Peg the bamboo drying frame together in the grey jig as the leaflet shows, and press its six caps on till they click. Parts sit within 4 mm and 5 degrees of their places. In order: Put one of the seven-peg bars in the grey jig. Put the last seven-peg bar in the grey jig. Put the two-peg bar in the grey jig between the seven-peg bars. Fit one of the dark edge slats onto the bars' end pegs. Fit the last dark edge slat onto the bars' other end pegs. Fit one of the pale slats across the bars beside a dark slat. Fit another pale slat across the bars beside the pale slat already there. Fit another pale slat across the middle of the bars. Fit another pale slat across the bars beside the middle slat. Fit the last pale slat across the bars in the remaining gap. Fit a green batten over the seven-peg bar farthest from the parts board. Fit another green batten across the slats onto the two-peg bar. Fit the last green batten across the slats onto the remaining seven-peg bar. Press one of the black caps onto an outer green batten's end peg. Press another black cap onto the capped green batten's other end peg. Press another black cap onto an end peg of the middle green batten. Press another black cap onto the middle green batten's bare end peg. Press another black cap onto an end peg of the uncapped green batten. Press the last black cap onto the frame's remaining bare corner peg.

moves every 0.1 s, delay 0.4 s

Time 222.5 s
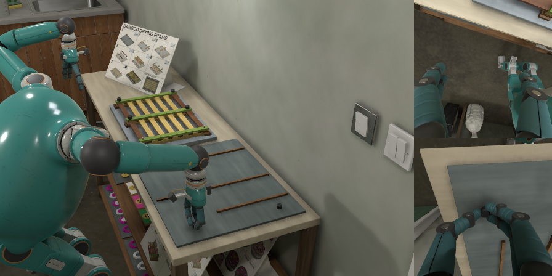C529 R490734531498600503462497592007t500488645i512512646m488514646e435650488 L359696717500600500558500419126t500575645i512426647m488426647e287659709

R502480545
R502492551
R503498554
R503500554
R503500554
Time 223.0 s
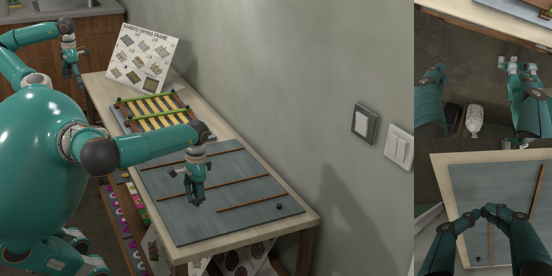C529 R491718544498600503462497592007t500488645i512512646m488514646e440651489 L359696717500600500558500419126t500575645i512426647m488426647e287659709

R503500555
R503500555
R502500555
R502500554e537514546
R503501554
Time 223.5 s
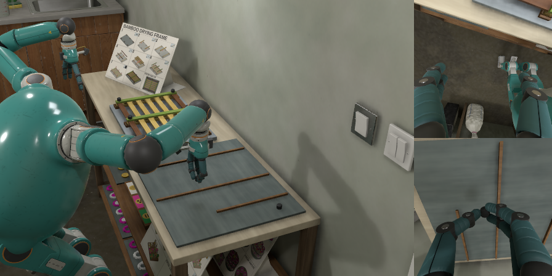C529 R493718576498600503462496593007t500488645i512512646m488513646e465657503 L359696717500600500558500419126t500575645i512426647m488426647e287659709

R503500555
R503500555
R503500555
R502500554e513506555
R502500555e509503554
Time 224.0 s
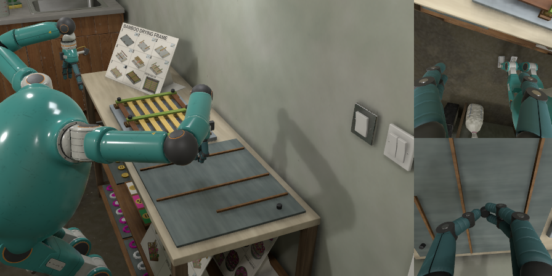C529 R494718603498600503462497593007t500488645i512512646m488513646e484666528 L359696717500600500558500419126t500575645i512426647m488426647e287659709

R503500555e504502553
R503500555 Le500500500
R503500555
R502502554
R502499555
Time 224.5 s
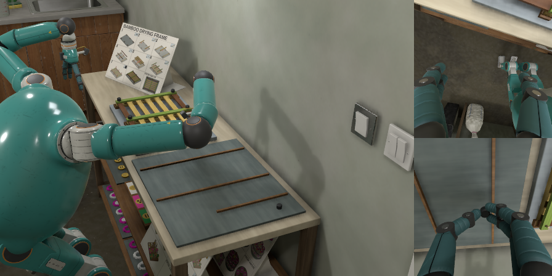C529 R495719633498600502462497593007t500488645i512512646m488513646e491669558 L359696717500600500558500419126t500575645i512426647m488426647e287658709

R503500555
R503502554e476496556
R503507547
R502511537
R502513522
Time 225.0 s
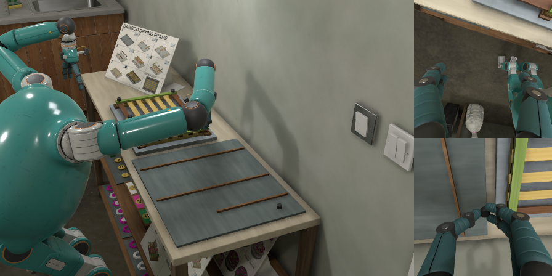C529 R497719666497600502462497593007t500488645i512512646m488514646e485671589 L359696717500600500558500419126t500575645i512426647m488426647e287659709

R502512509
R502508502
hold
hold
hold
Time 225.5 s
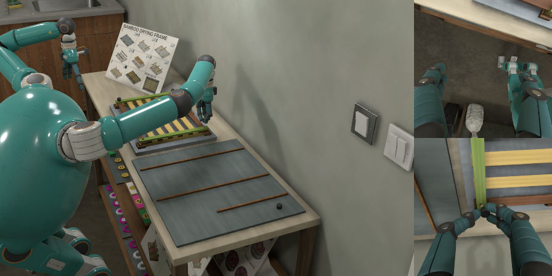C529 R497725680498600503462497593007t500488645i512512646m488514646e475672607 L359696717500600500558500419126t500575645i512426647m488426647e287659709

R499500498
R498500496
R497500495
R497501496
R499505497
R500509499
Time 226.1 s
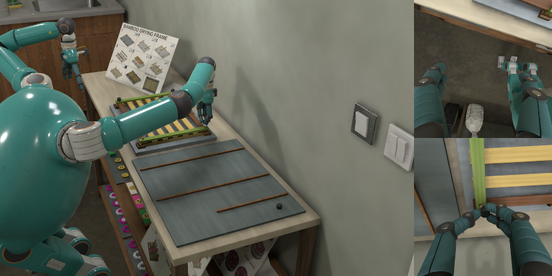C529 R497725679499600503462497593007t500488645i512512646m488514646e476673606 L359696717500600500558500419126t500575645i512426647m488426647e287659709

R500507500
hold
hold
R500501500t500511496i500490496m500490496
R500502500t500513494i500488495m500488495
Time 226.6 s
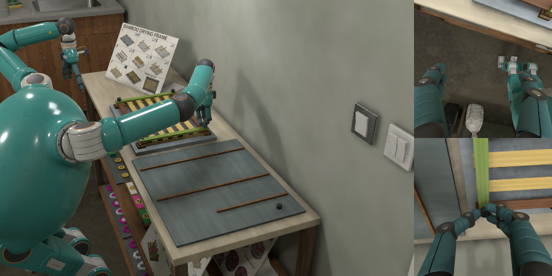C529 R496727678498600503462497593007t500488645i512512646m488514646e477674604 L359696717500600500558500419126t500575645i512426647m488426647e287659709

R500504500t500514494m500487495
R500505500
R500506500
R500507500
R500508500
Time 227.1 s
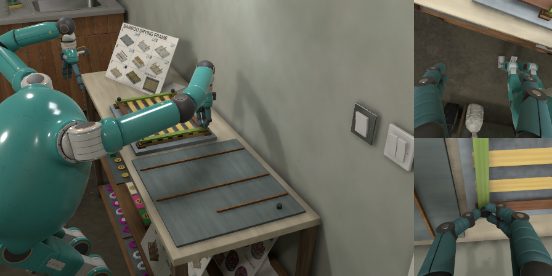C529 R496728678498600503462497593006t500488645i512511646m488513646e477675604 L359696717500600500558500419126t500575645i512426647m488426647e287659709

R500508500
hold
hold
R500503500t500507497i500495498m500494498
R500499500t500501500i500499500m500499500
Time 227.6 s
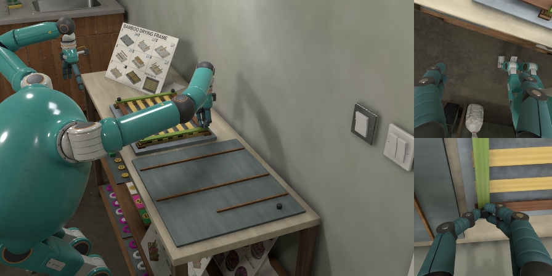C529 R496729678499600503462496593006t500488645i512510645m488512646e477675604 L359696716500600500558500419126t500575645i512426647m488426647e287659709

R500498500t500499500i500501500m500501500
Rt500498500i500502500m500502500
Rt500497499i500503499m500503499
Rt500493500i500507500m500507500
Rt500493500i500508500m500508500
Ri500507501m500505501
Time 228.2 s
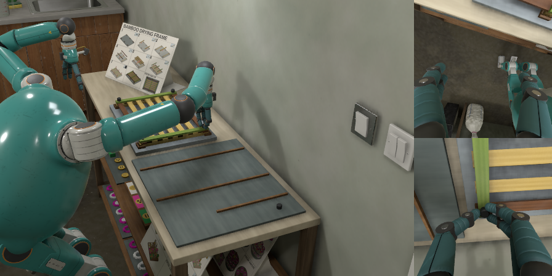C529 R496728678498600503462497593011t500486645i512513646m488515646e477675604 L359696717500600500558500419126t500575645i512426647m488426647e287659709

Rt500497500m500501500
R500495499
R502490495m500499500
R507487486
R512486475
